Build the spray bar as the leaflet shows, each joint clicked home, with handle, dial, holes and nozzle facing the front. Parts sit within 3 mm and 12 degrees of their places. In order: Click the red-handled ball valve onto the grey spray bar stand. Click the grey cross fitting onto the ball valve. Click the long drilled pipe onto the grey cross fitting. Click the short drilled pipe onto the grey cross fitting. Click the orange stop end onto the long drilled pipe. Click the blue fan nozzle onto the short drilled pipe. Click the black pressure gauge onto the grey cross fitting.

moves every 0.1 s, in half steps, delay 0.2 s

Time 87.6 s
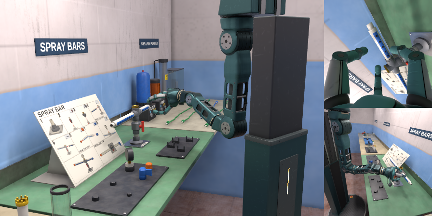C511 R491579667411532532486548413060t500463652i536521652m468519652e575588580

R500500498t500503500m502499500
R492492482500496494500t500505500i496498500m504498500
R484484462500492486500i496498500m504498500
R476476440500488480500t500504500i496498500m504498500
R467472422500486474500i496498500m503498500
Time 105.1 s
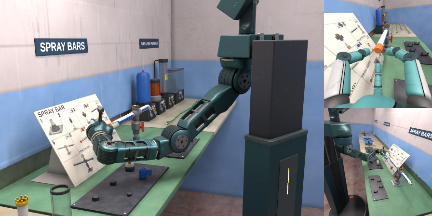C511 R447586574510508599582557488043t500470653i526515652m474515653e514589546

hold
hold
R508500486492498504500t500499500i501501500m499501500
R520502468486496508500
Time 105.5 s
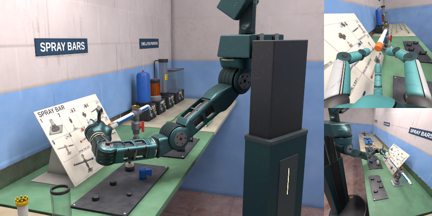C511 R447586571510508599581557487043t500470653i526515652m474515653e513587544

R530502448480492510500
R537502438476490510500
R543500432472488512500
R549500432470486514500
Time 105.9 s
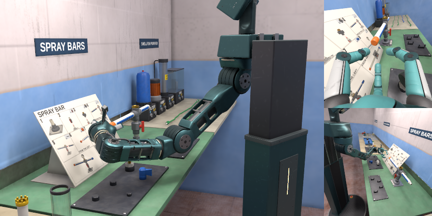C511 R451587563504520598579560484045t500469653i527516653m473516653e516589541

R551500434470486514500
R551500434470486514500
R551500438472484514500
R554504444472484514500
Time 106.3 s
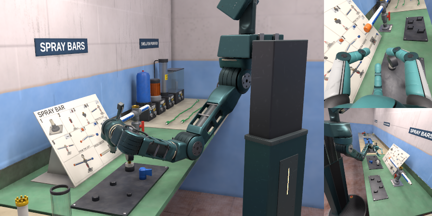C511 R461588548491541591574563479046t500469653i527516653m473516653e525594535

R554508452472484512500
R552512462472482514500
R542522486474482514500
R532530510474482514500
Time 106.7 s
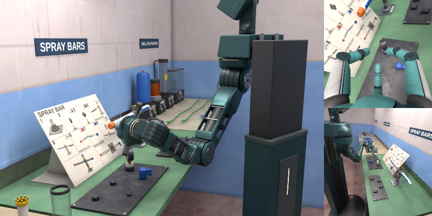C511 R472589536475557578571566474046t500469653i527516653m473516653e535598531

R524534526474482514500
R522534532472484514500
R530532522472484514500
R542528504474484514500
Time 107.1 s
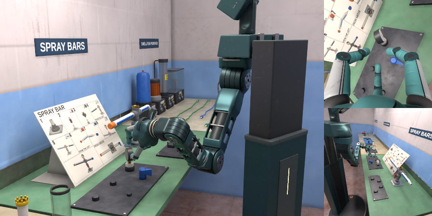C511 R478596537458568560567568471046t500469653i527516653m473516653e544608538

R556524482476484514500
R560524468480486510500
R550520466486492506500
R536516474490496504500
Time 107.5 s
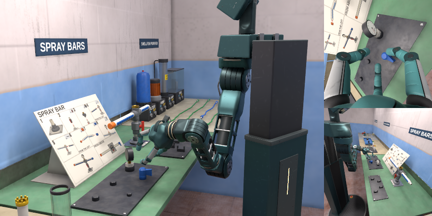C511 R488602536444572540564569465046t500469653i527516653m473516653e555617547

R518510486494498502500
hold
hold
hold
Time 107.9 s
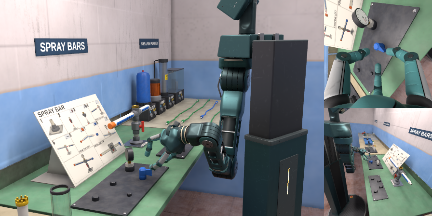C511 R494605531441573534563568463046t500469653i527516653m473516653e561619549

R490512506
R478524512
R474530514
R474530514
R476528514
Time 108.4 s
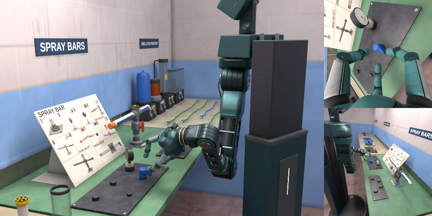C511 R492608532441573534563568463046t500469653i527516653m473516653e561620551

R478526512
R480526512
R482522510
R490512506
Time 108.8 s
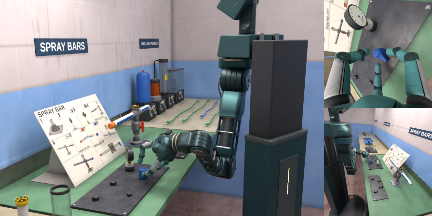C511 R487614535441573534563568463046t500469653i527516653m473516653e561621555

hold
R500500500
Rt500501500i499499500m501499500
hold
Rt500503500i498499500m503498500
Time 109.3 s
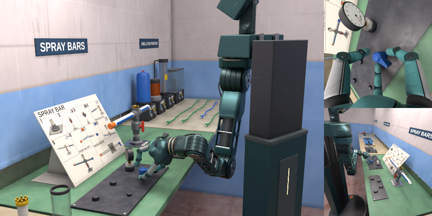C511 R484617537441573534563568463046t500469653i527516653m473516653e561622557

Rt500506500i496497500m505497500
hold
Rt500506500i496497500m505497500
Rt500506500i496497500m505497500
Rt500506500i496497500m505497500
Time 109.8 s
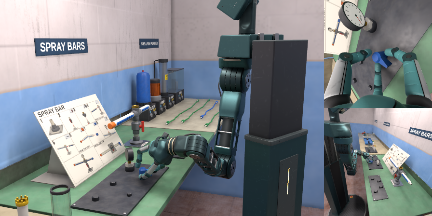C511 R484617537441573534563568463035t500474653i523513653m478513653e561622557

Rt500501500i495497500m505497500
Rt500502499i499499499m502499499
Rt500514494i485491492m516491491
Rt500525487i472484481m529483480
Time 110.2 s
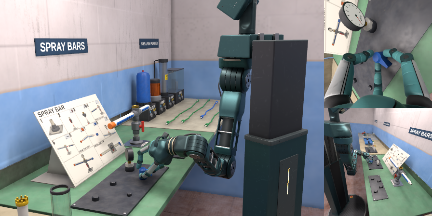C511 R484617537441573534563568463027t500479653i520511653m482511653e561622557

Rt500532480i464479471m537479470
hold
Rt500530481
Rt500529482
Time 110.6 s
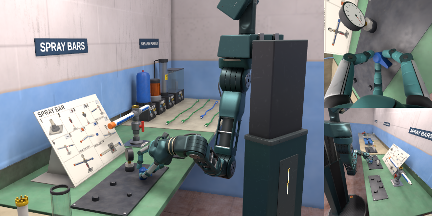C511 R484617537441573534563568463022t500482652i518510652m483510652e561622557

hold
R500498500
R500478500
R500456500
R500440502496500502500
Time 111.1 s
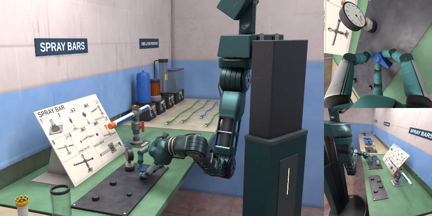C511 R484616537441573534563568463022t500482652i518510652m483510652e560622557

R500428506494502502500
R500414512488504504500
R500402516482506506500
R494396518478506506500
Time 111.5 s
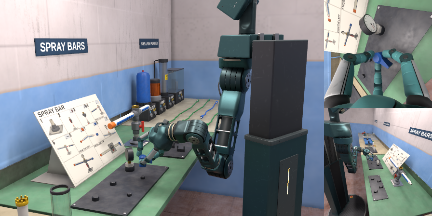C511 R484602537440574532562567460022t500482652i518510652m484510652e557619552

R486398520478506504500
R472404532478506504500
R460416544478506502500
R449434562478504502500
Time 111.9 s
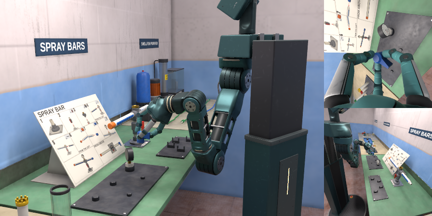C511 R482581541439576522558562447022t500482652i518510652m484510652e546610540

R443452576478502502500
R445470586480502504500
R449478592480502506500
R453486596482500506500
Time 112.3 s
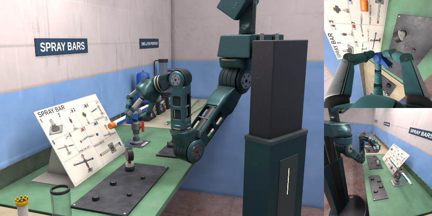C511 R471568555438578511555553436022t500482652i518510652m484510652e526598541

R459490598482500506500
R465492602482500508500
R473494604482498508500
R483496606482498508500
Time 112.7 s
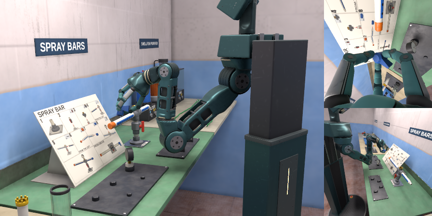C511 R461565576435576500553546429022t500482652i518510652m484510652e512595561

R491496608482500508500
R499494608482500508500
R505492608482498510500
R509492608482498508500
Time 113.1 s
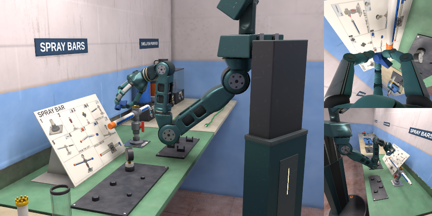C511 R457564598431572490551539423022t500482652i518510652m484510652e510595587

R515492606482500508500
R519490606480500508500
R521490606480498506500
R525492606480498506500
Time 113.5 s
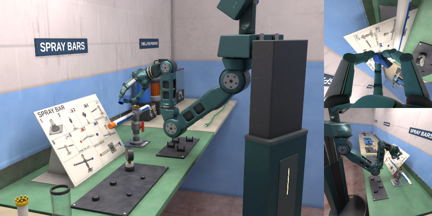C511 R460562621427565480550531419022t500482652i518510652m484510652e517595611

R529496604480500506500
R531502602480500508500
R533504602482500508500
R537508602482500506500
